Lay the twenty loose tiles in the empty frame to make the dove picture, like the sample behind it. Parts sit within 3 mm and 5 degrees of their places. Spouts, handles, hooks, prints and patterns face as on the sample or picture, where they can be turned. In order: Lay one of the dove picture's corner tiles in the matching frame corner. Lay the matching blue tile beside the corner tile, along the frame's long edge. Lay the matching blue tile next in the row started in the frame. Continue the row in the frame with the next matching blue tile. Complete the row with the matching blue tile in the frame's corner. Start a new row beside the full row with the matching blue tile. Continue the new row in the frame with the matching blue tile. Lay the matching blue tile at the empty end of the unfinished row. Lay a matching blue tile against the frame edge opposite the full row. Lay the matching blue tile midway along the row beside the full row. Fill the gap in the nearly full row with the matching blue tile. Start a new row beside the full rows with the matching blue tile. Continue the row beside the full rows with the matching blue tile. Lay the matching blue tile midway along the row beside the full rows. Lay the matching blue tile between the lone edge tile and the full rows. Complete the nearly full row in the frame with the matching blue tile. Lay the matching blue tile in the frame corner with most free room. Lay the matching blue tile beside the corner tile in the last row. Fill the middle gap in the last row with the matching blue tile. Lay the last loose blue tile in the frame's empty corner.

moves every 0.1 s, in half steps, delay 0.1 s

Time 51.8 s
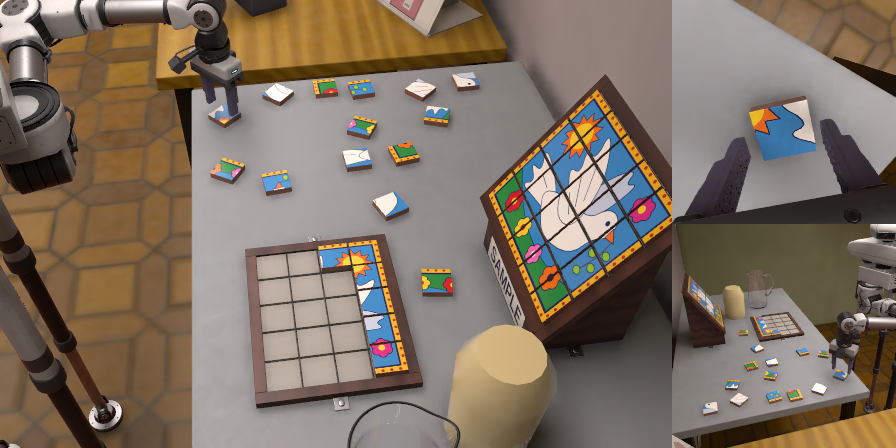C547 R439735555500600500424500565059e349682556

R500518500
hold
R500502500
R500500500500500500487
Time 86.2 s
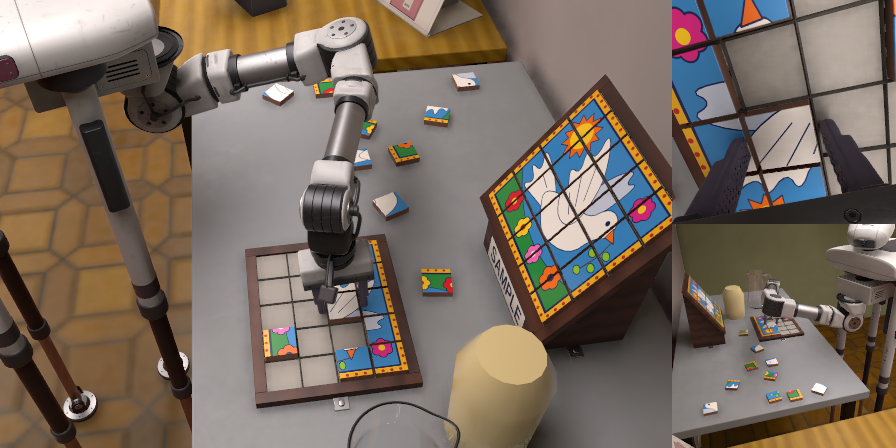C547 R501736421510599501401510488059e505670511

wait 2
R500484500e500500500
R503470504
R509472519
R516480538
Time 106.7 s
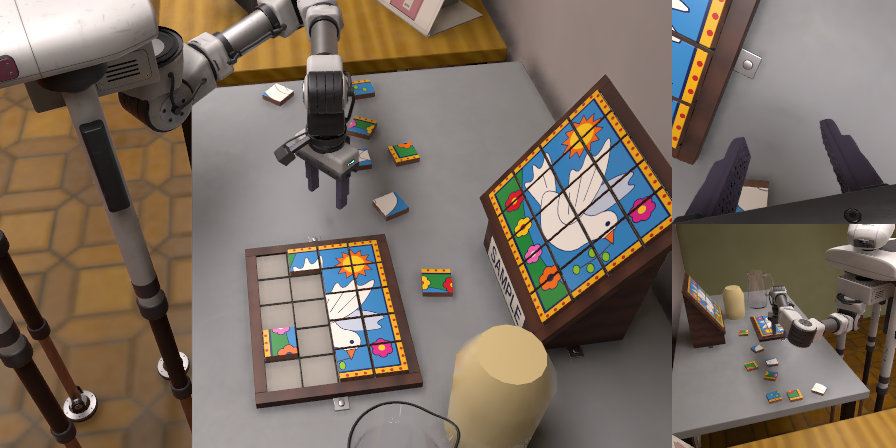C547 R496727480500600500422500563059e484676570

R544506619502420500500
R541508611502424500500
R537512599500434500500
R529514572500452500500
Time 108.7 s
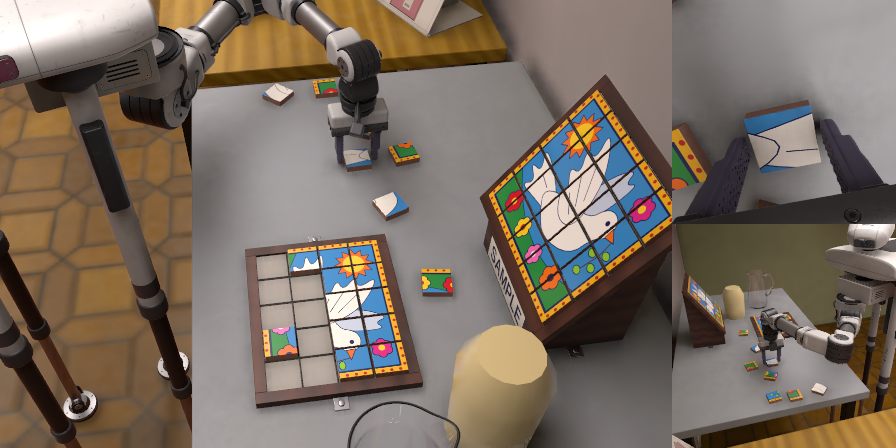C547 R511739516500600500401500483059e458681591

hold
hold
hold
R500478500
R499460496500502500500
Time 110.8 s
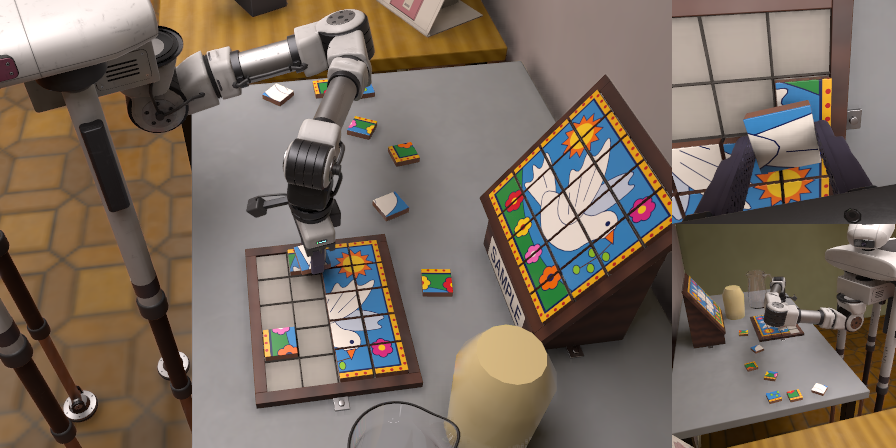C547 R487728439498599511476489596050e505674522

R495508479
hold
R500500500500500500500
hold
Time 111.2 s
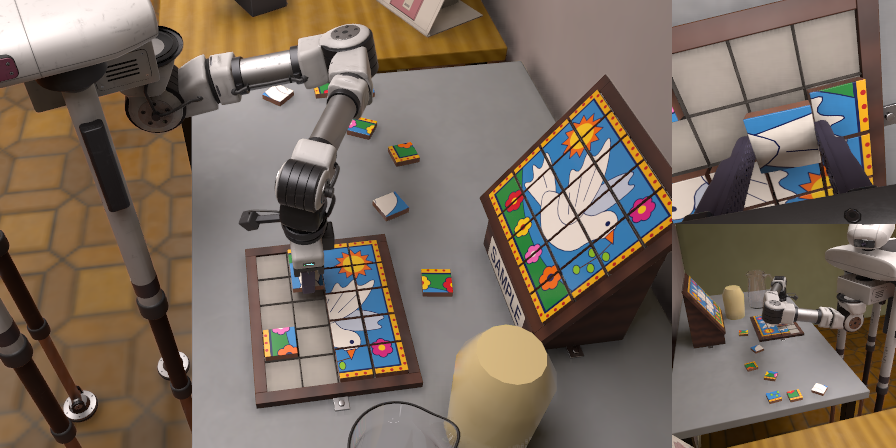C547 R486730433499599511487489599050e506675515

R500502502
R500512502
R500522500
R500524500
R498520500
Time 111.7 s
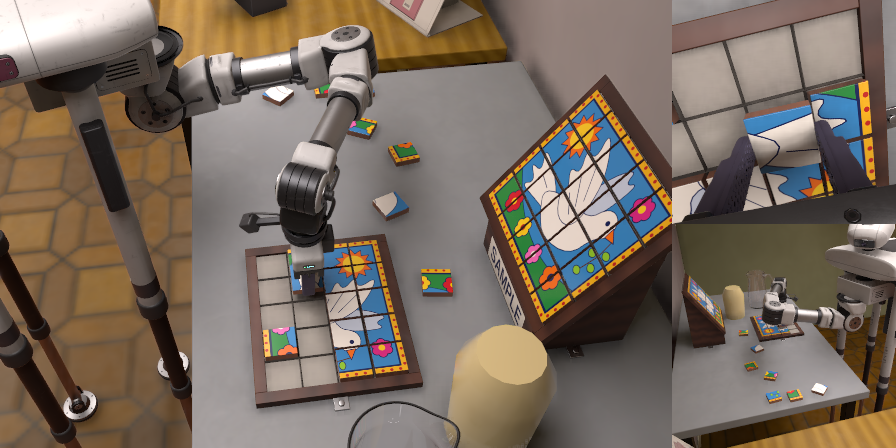C547 R486732433499599511487489599050e506676515

R498514500
R500510500500500500510
R500504500500500500509
hold
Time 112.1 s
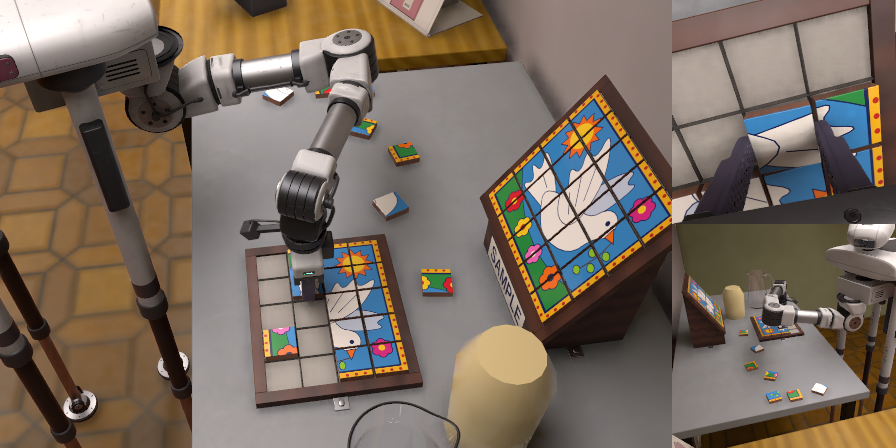C547 R485736433499599511487489599050e507678515

R500500500
hold
hold
hold
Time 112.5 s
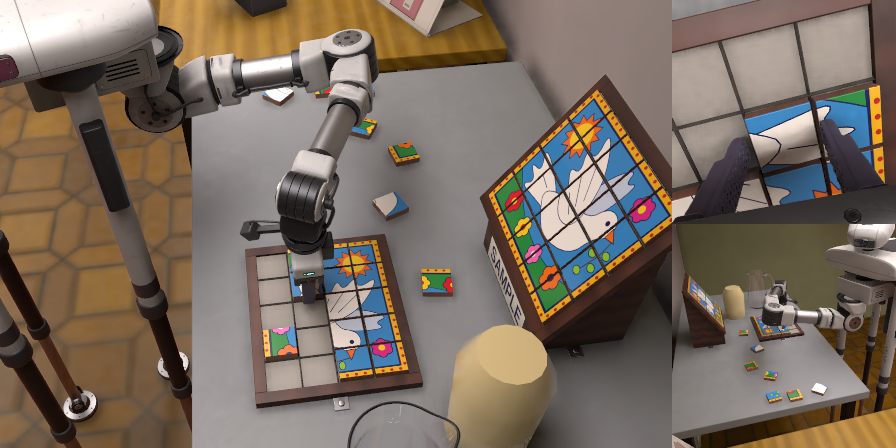C547 R485736433499599511487489599059e507678515

hold
R500484500
R501470504
R503470520500490500500
R506478542502480500500
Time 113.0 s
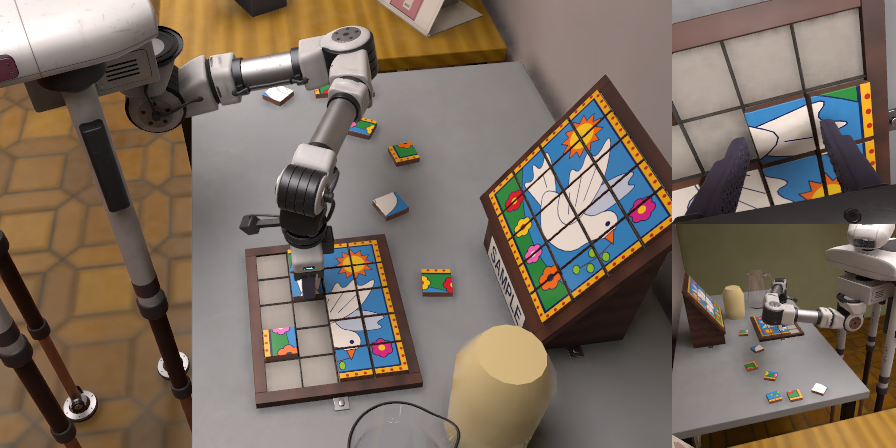C547 R486731435499599511485489598059e506676517

R513482575502464500500
R516484603502452498500
R514486621502442498500
R511490628502440498500
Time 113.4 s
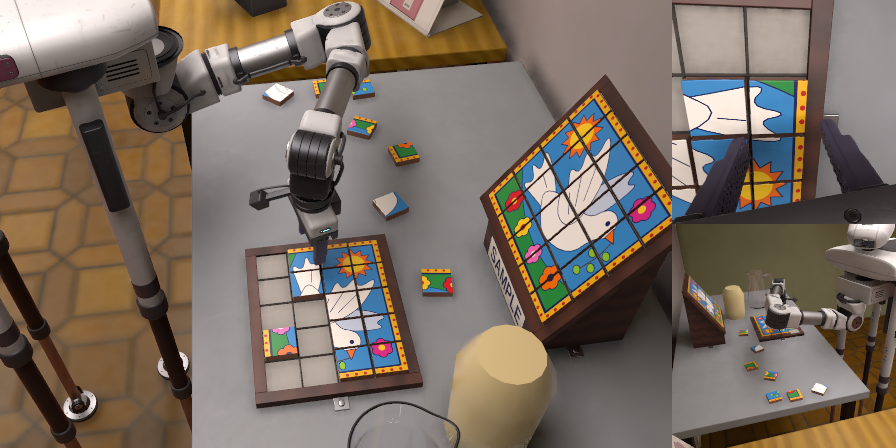C547 R489728455496599511454489588059e501673539

R507492628502438498500
R503492629504438497500
R500494630504438497500
R496498630502438498500e395506621
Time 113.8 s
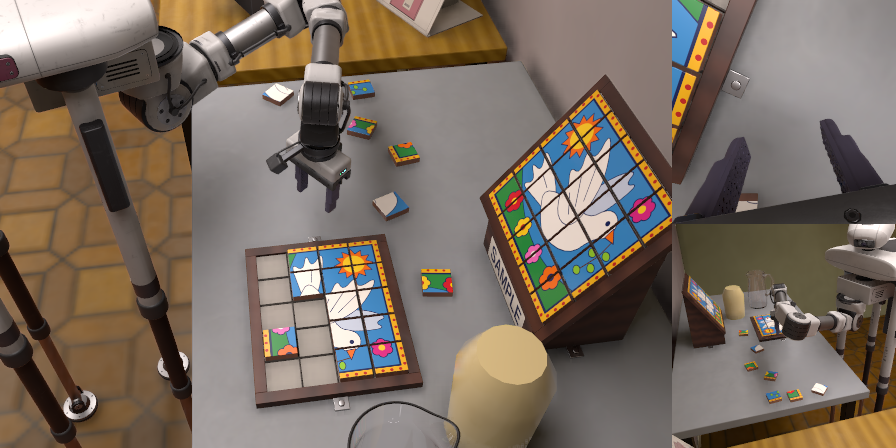C547 R490726479494599510423489563059e490671560

R491498629501438496500e382512615
R487500629501438496500e368510601
R481500628501438496500
R477502627501440496500
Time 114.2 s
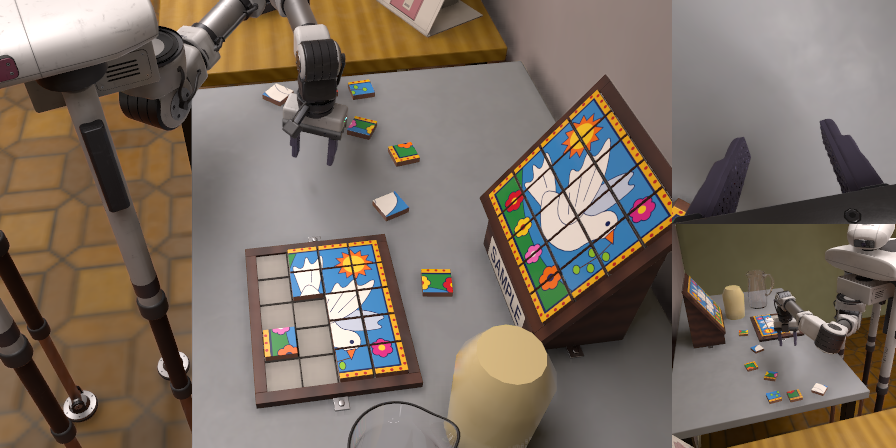C547 R487726510493600506402492516059e457674590

R475502625501440496500
R471504626501438496500e336512541
R466504624499438496500e325486519
R462506623499438494500e328486500
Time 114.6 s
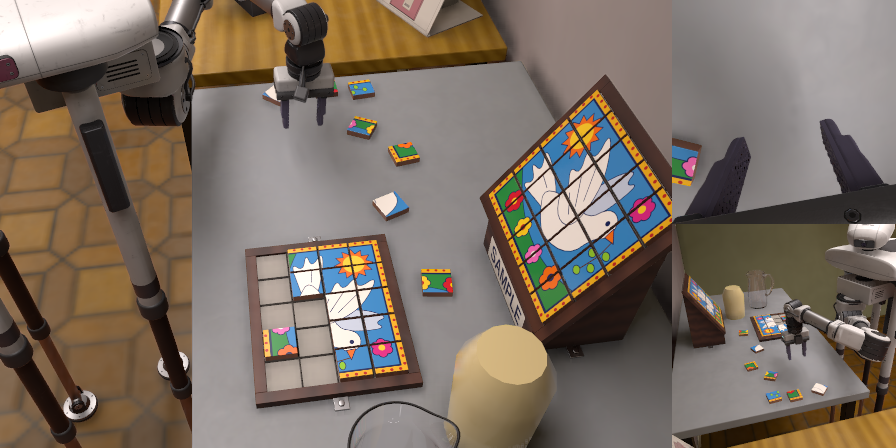C547 R481727537494600503404495471059e421675599

R458508622501438494500
R455508618501440494500
R456510610499444494500
R458512597499450496500
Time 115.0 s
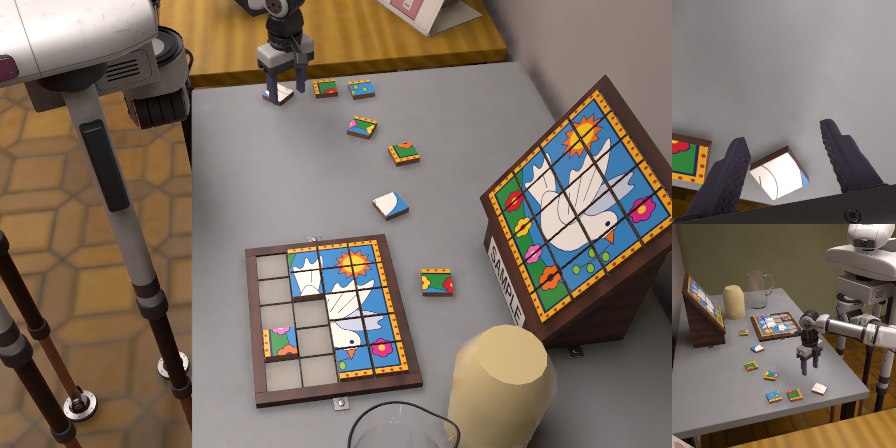C547 R473728559498600501423499436059e396677597

R468512570499464496500
R480512543502478498500
R491508522502488500500
hold
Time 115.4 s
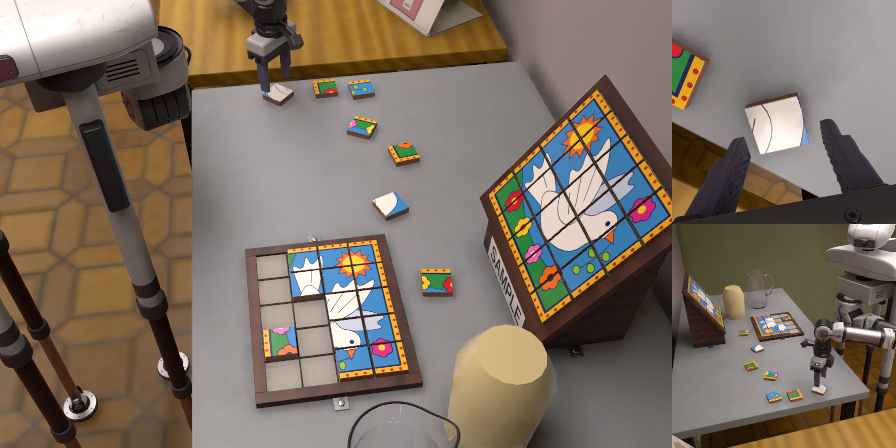C547 R467731573500600500440500420059e379681592

hold
hold
R504518501
R509536503
R506538501
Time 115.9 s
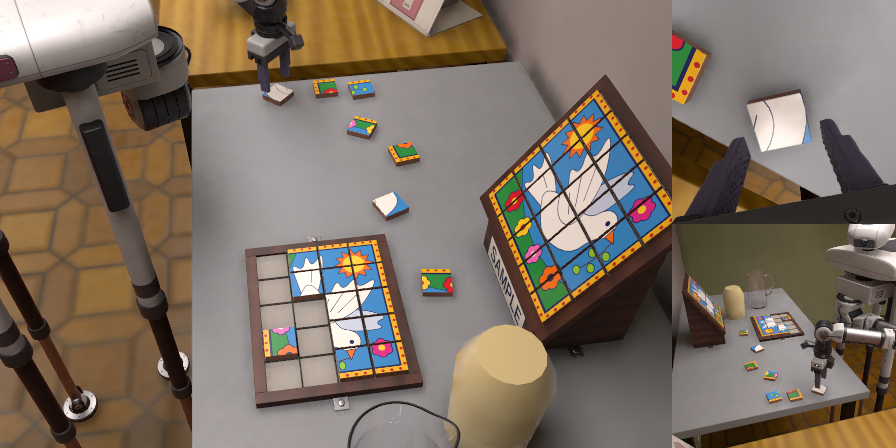C547 R468733573500600500441500419059e380683592

R502528500
R500516500
R500508500
hold
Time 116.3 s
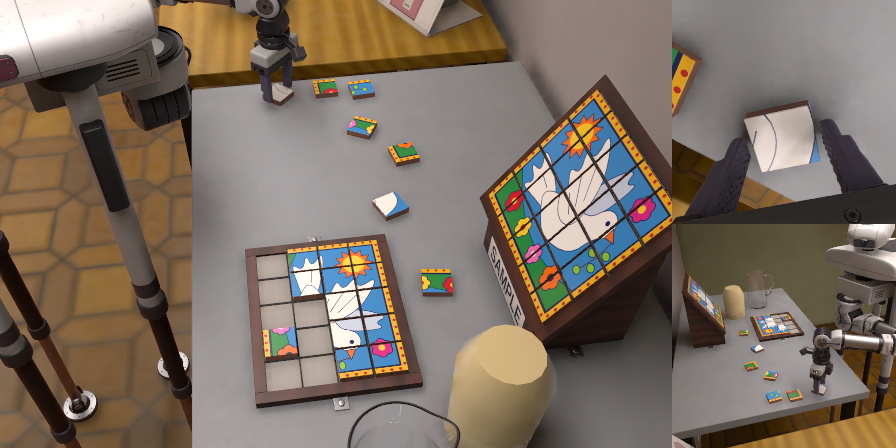C547 R468739573500600500441500419059e380685592

hold
R500500500500500500487
hold
hold
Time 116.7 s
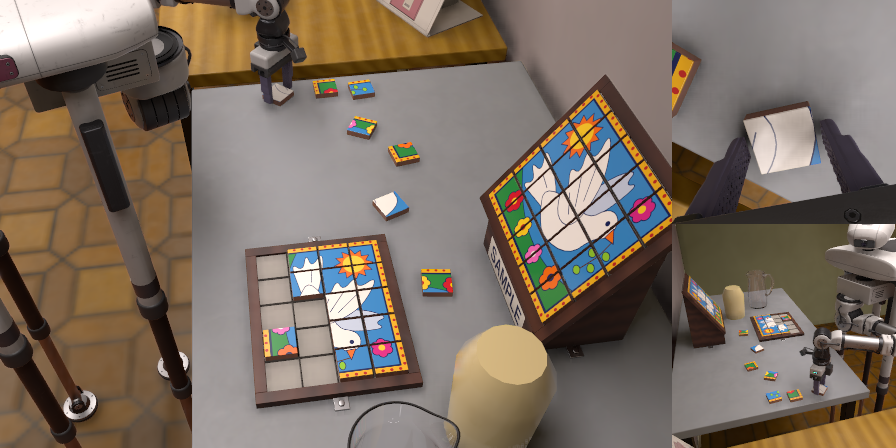C547 R468739573500600500441500419056e380685592

hold
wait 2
R500478500
R502460498
R507462483500504500500
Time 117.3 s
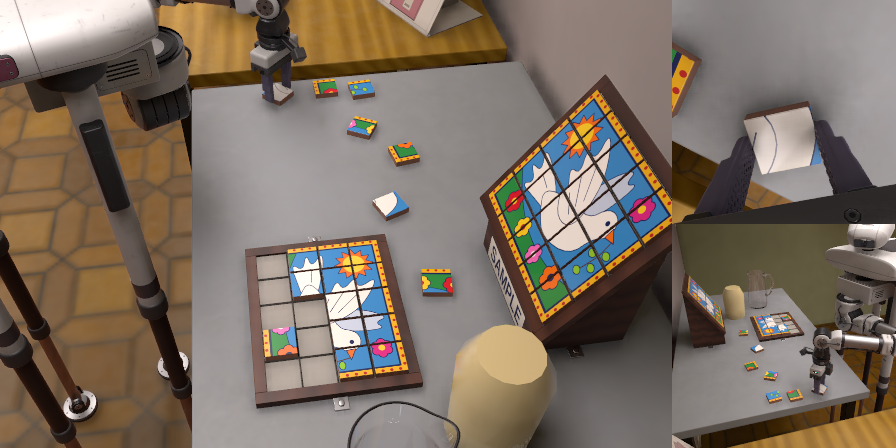C547 R468737573500600500441500419050e380684592

R516474461500508498500
R530480431500512498500
R540482405500514498500
R544486388500518498500
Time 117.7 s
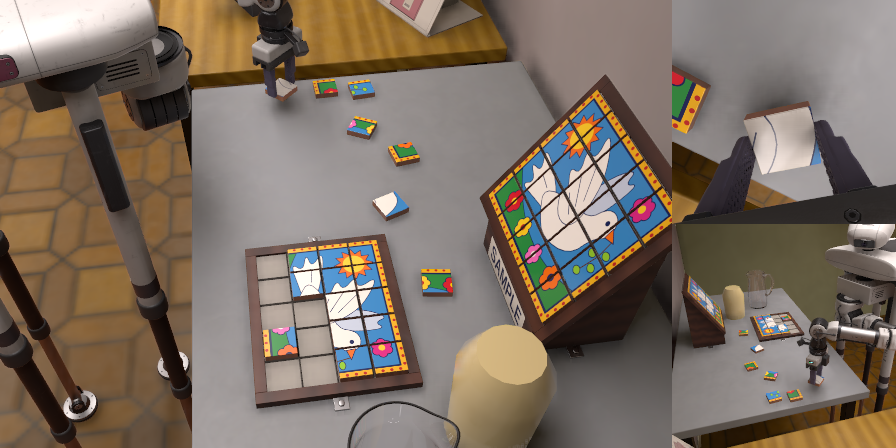C547 R472731565501600500437501422050e386679594

R544488380500518498500
R542490378500518498500
R538490377499520496500
R534492376499520496500
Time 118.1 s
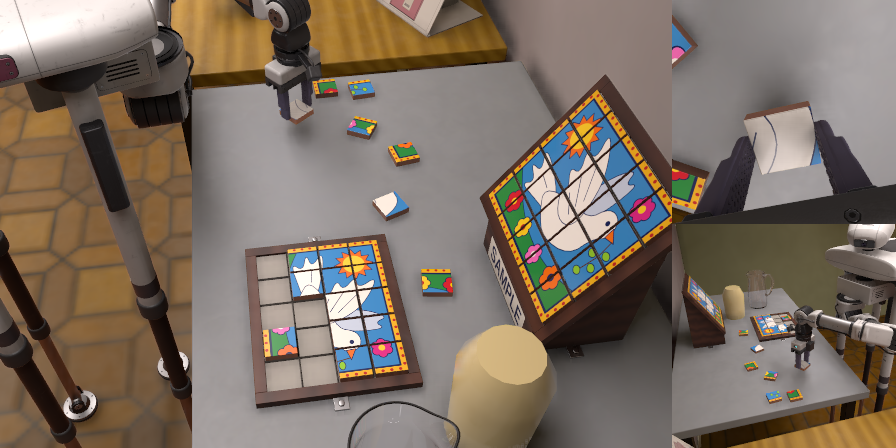C547 R481728540502600501427502431050e411672598

R531494374500520498500
R529498372500520498500
R525498373499518496500e649470441
R521498371499518496500e654500432
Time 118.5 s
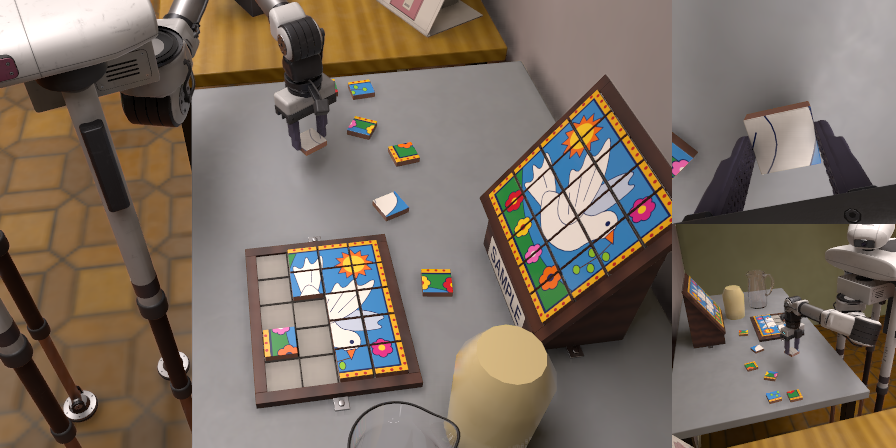C547 R487726513504600501418504443050e442663592

R519500372500520498500e651510418
R515502370500520498500e636496398
R510500369499518496500e625504390
R504500370499518496500e615522381
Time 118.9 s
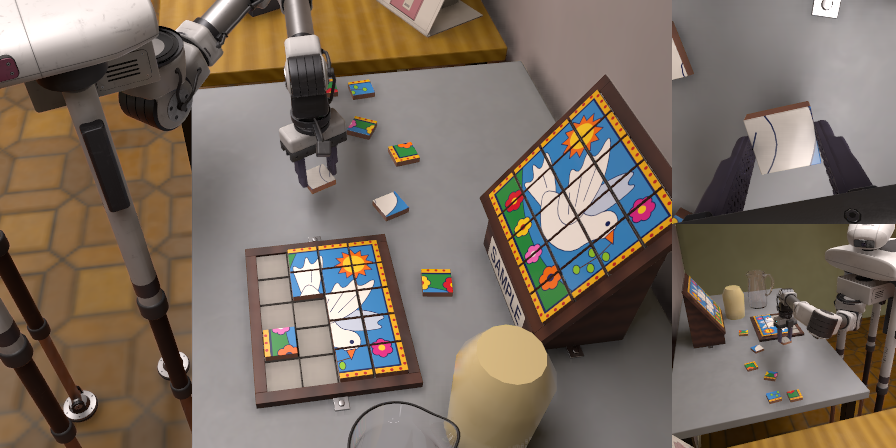C547 R491726482506600501410506456050e480662568

R503502372500520498500e596512374
R498504371502520498500e576494365
R494502369502520498500
R490504370500520498500
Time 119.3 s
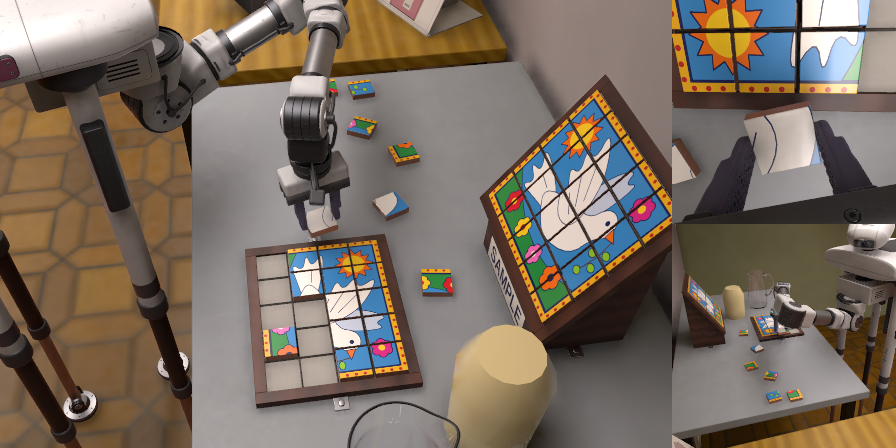C547 R491727458508600502406508468050e495663548

R489506374500518498500
R486506383499518496500
R486506395499516496500
R490506423500512498500
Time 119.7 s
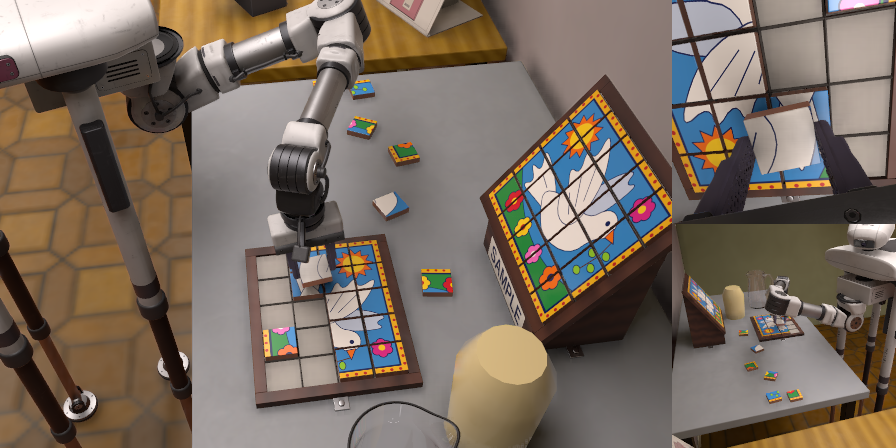C547 R489728431510600502402510481050e502662519

R495508452500508500500
R497506478
R499502494
hold
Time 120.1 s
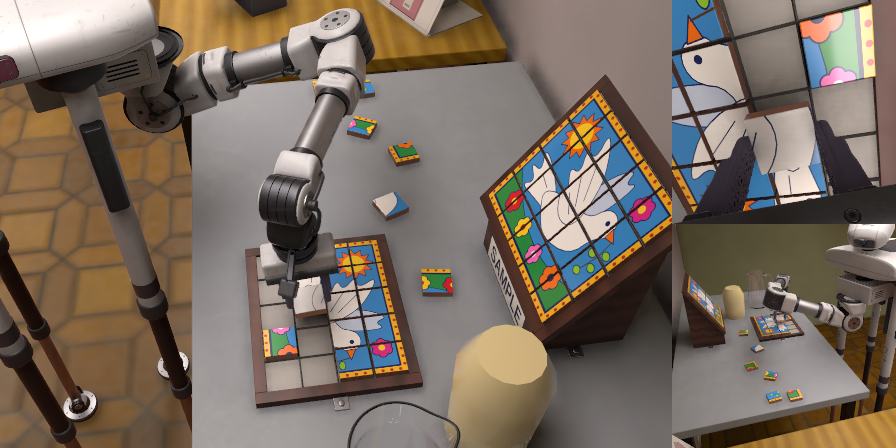C547 R487730419510599501401510487050e503663507

hold
hold
R502512500
R502524500
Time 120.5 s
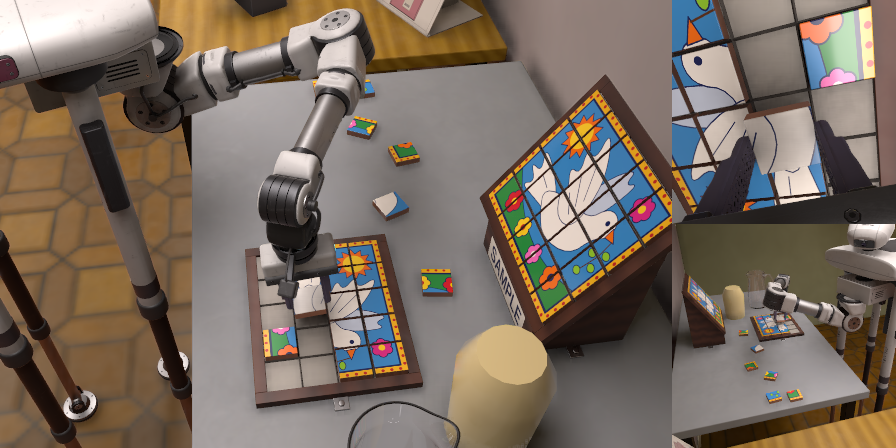C547 R487731420510599501401511487050e503664507

R500526500
R500520500500500498500
R500514500
R500510500500500500510
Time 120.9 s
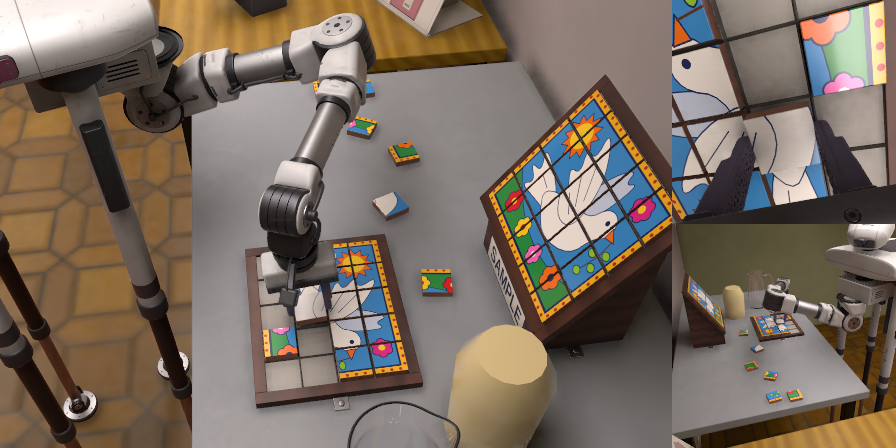C547 R487735420511599501401511487050e504665506

R500504500500500500509
hold
hold
hold
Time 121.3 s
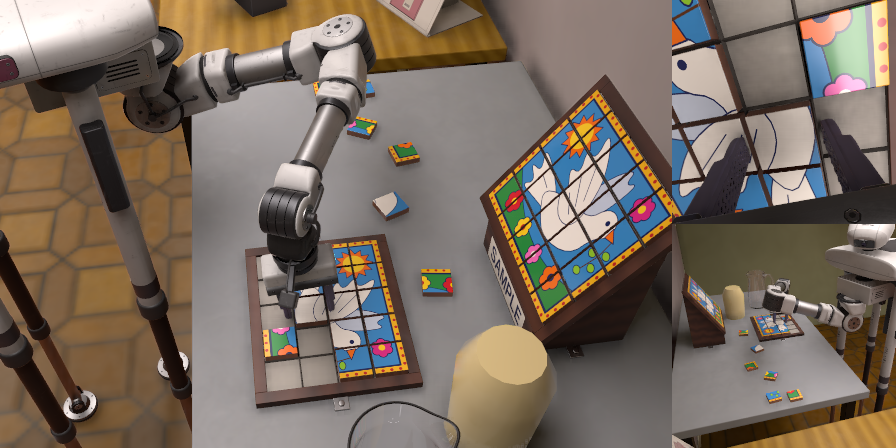C547 R487736420511599501401511487060e504666506

hold
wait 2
R500486500
R503470504
R509466517500498502500
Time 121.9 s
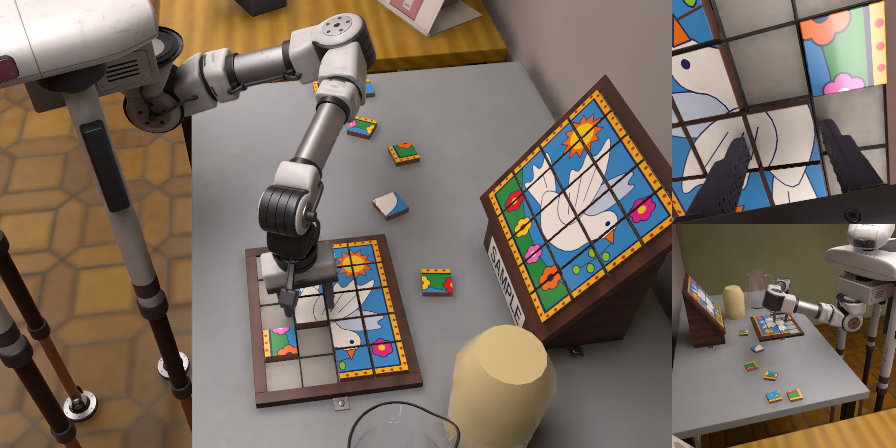C547 R487734420511599501401511487059e504665506

R522470535500494502500
R538474565498488502500
R552480589499484504500
R560486604499482506500e487512615
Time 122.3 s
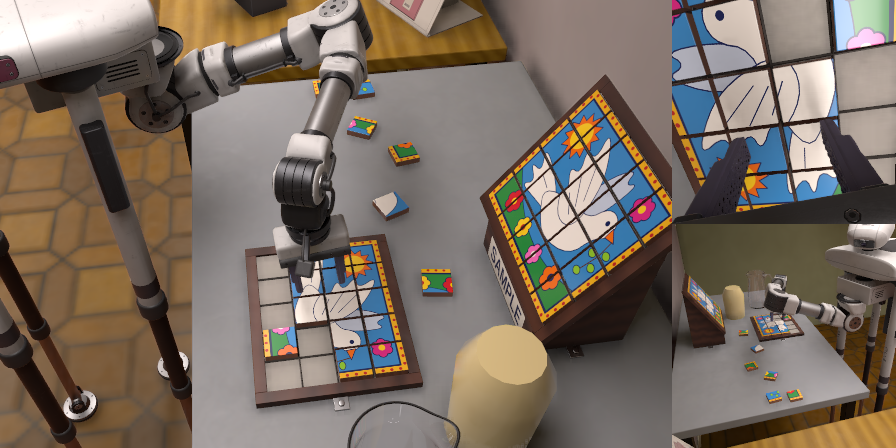C547 R493727430510600501402510481059e503662516

R565492607499482506500e479516616
R565498609499482504500
R565500609499480504500
R565504609499480506500
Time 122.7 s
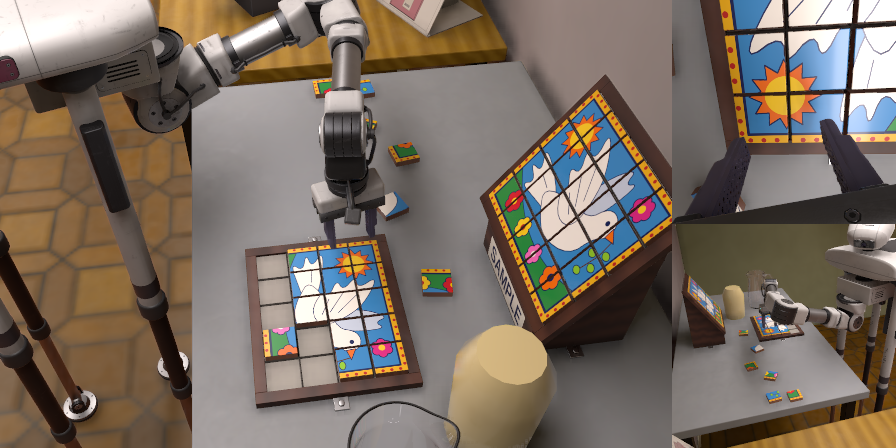C547 R507726453506600501405505468059e498665540

R565508609499482506500
R560512602499482504500
R554514591501484504500
R541518567501488504500
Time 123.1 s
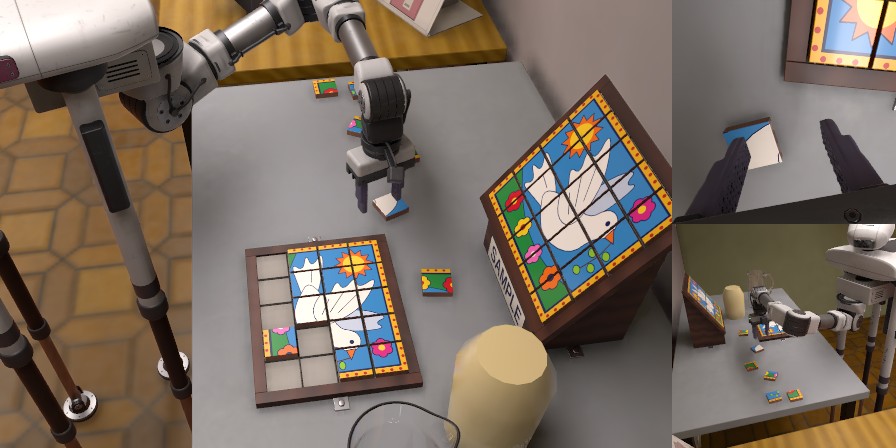C547 R520728475501600499411501455059e490668559

R524520541500494502500
R511514519
hold
hold
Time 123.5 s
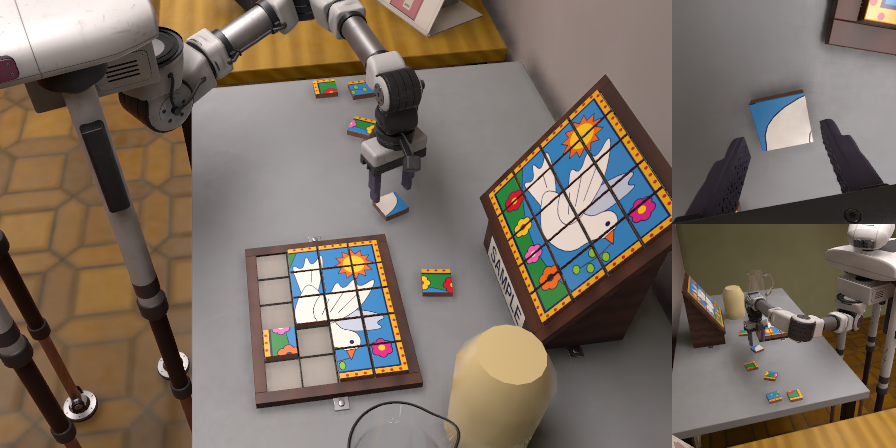C547 R525731483500600500412500452059e486671565

hold
R502518498
R504536497500502500500
R502538498500504500500
R502530500
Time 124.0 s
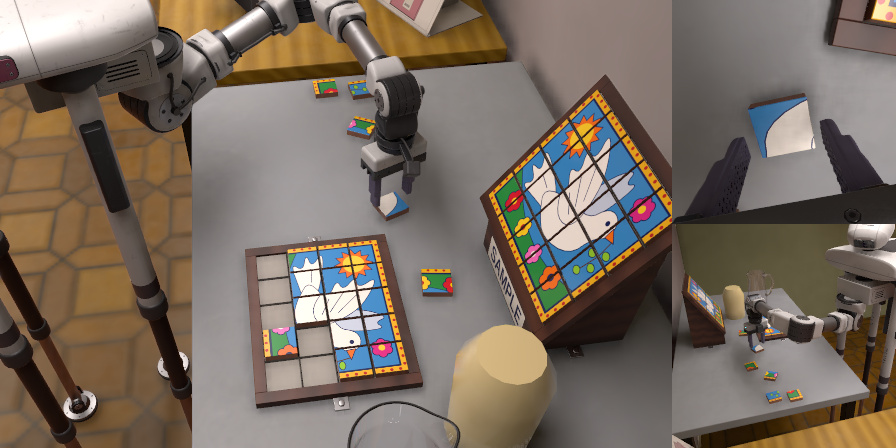C547 R525735483500600500412500452059e487673565

R500516500
R500508500
hold
hold
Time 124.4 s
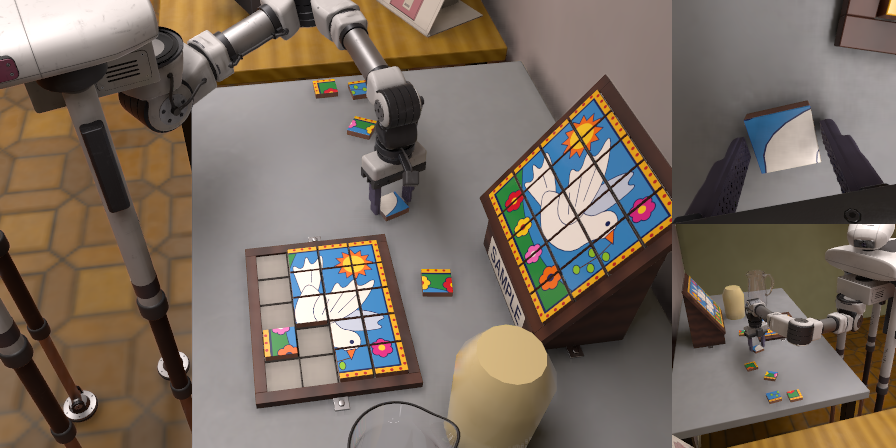C547 R525739483500600500412500453059e487675565

R500500500500500500487
hold
hold
hold
hold
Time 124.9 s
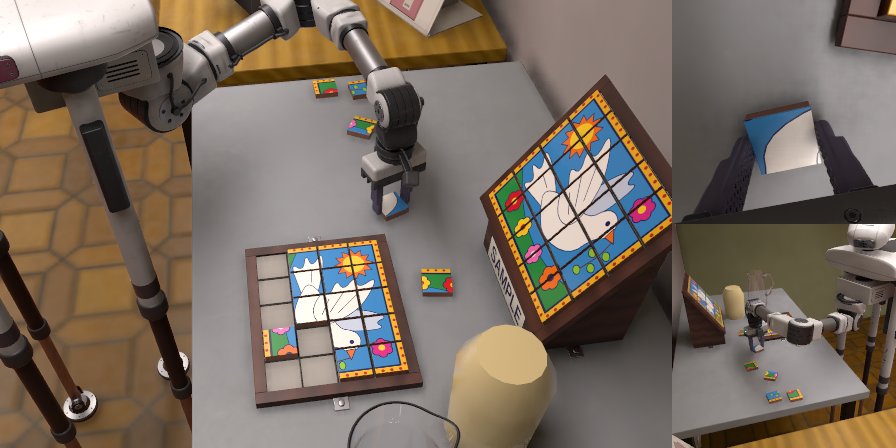C547 R525739482500600500412500453050e487675565

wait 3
R500478500
R498458498500502500500
R491456483502512500500
R482464462502526500500
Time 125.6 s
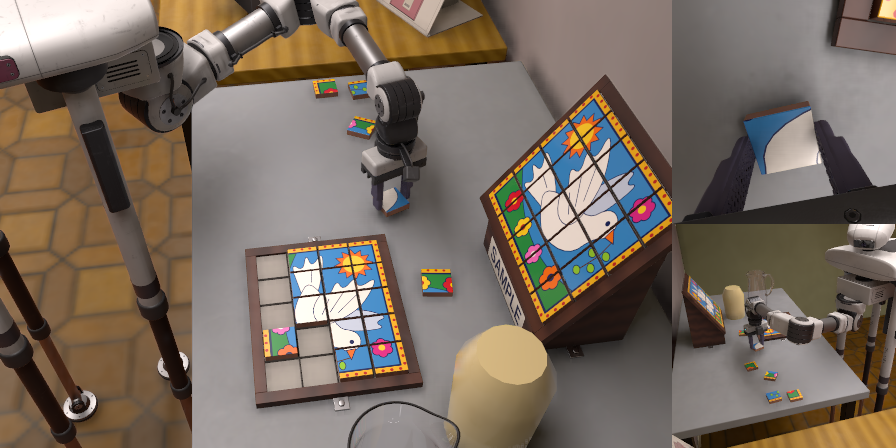C547 R525734482500600500411500455050e487672564

R470472434502546502500
R458478411504564501500
R451484394505576503500
R449486388505580503500
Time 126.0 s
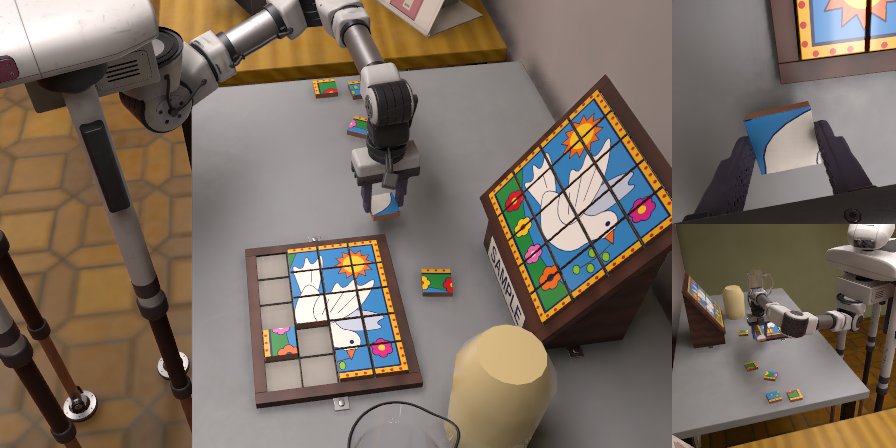C547 R518728467500600503400500491050e495670550

R446492387503582504500
R446496387503582506500
R446500387503582506500
R446502387503582506500
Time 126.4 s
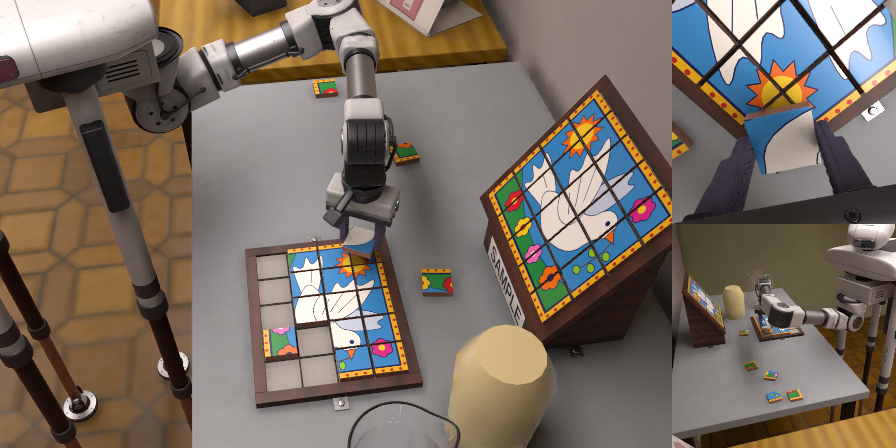C547 R508726446499600506410497543050e502670533

R448504387503582506500
R449504388503580508500
R452508396503574508500
R458510409501566506500
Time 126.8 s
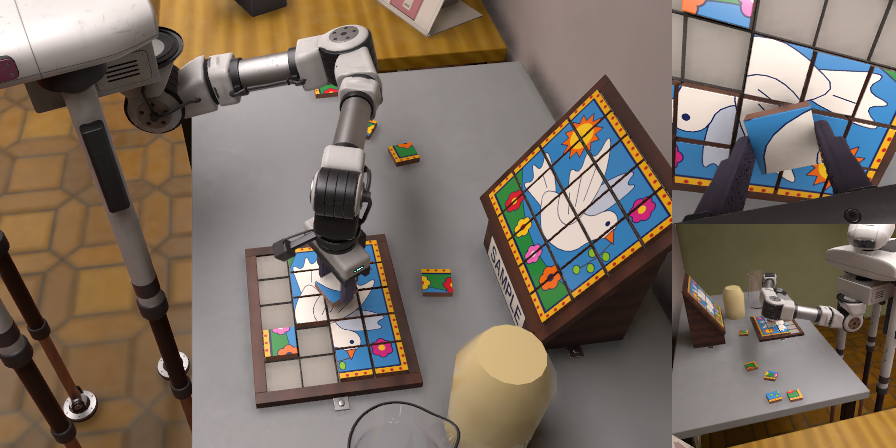C547 R495727419498599510456490589050e505674500

R469512432501550504500
R479512457501532504500
R491508481500514502500
R497502494
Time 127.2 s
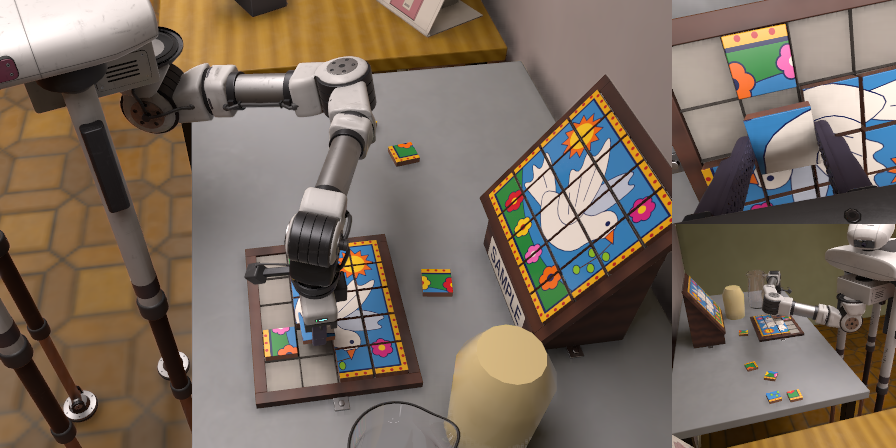C547 R489730406499599512486488598050e504676490

hold
hold
R500512502
R500524502
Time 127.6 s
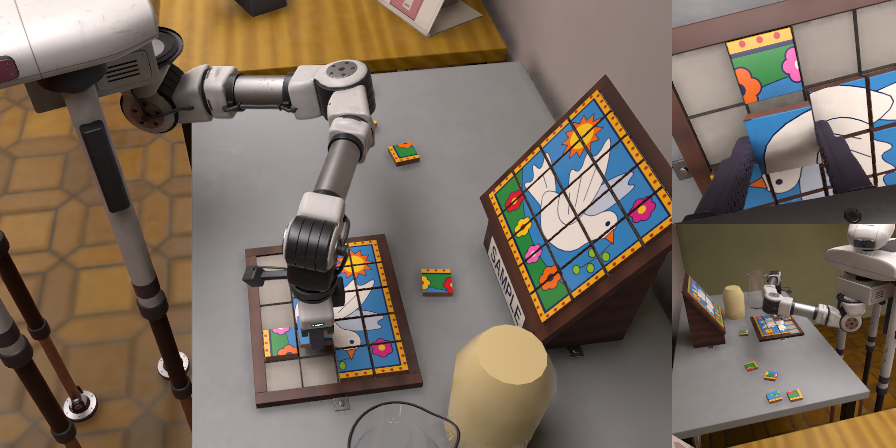C547 R489730406499599512488488599050e504676489

R500526500
R498520500
R498514500
R500510500500500500510
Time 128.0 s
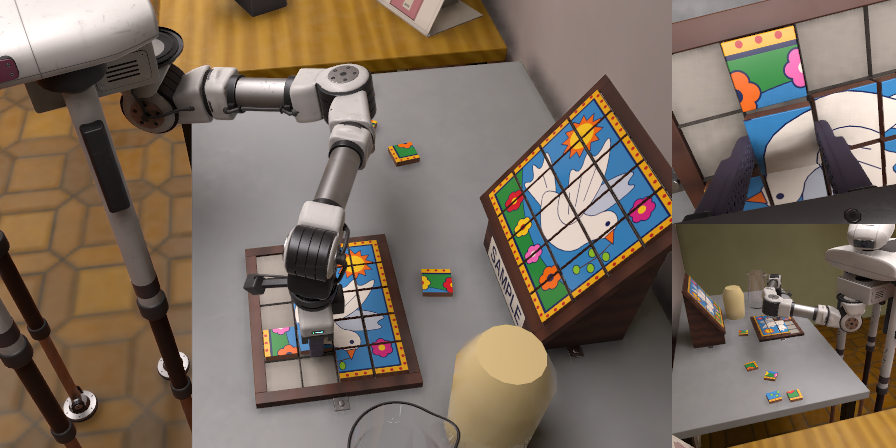C547 R488735406499599512488488599050e504679489

R500504500500500500509
R500502500
hold
hold
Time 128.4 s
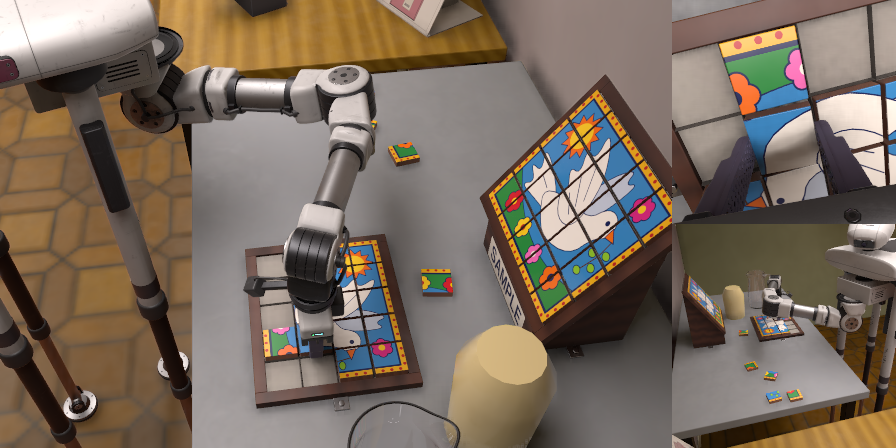C547 R488736406499599512488488599059e504679489

hold
hold
hold
R500484500
R501470504
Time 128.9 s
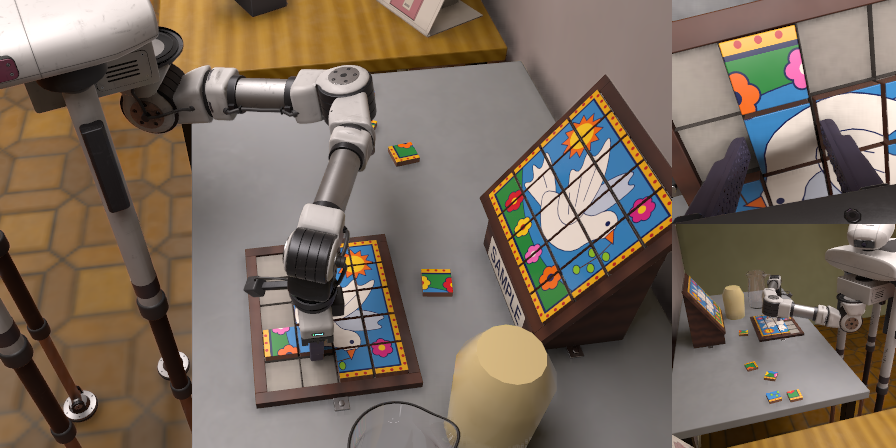C547 R489736406499599512488488599059e504679489

R503470520
R506480542
R511484575
R516486603498498498500
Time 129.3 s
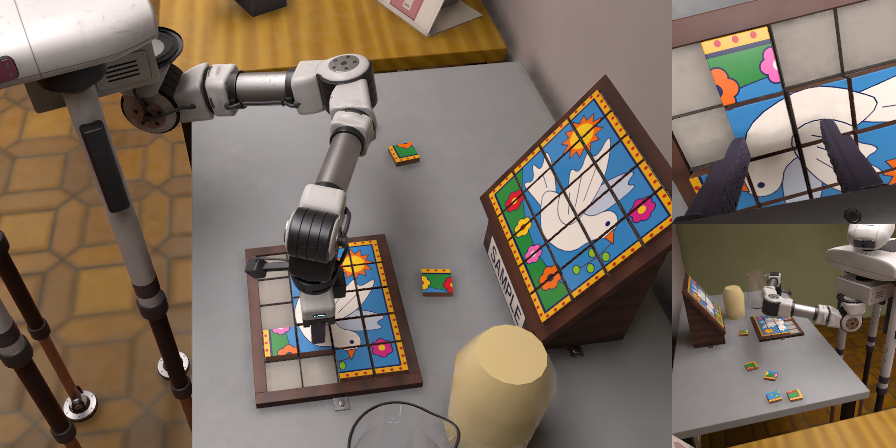C547 R490730415499599511488489599059e505676498

R516488621e507502626
R517490627498498500500
R518492629498498500500
R518492631e467472643
